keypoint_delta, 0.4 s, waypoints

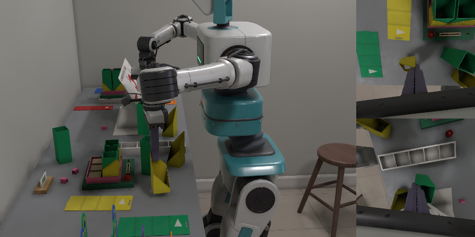R -131 556 1704, 0 100 0, -96 0 27, 0. L -86 591 1286, 0 100 0, -20 0 98, 0. Base. Camera 719, -1 34 94, 100 2 0

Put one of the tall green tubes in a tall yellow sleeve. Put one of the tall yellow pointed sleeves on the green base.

R482454458501499501500499497 L470427512505501498495500497 B500500500
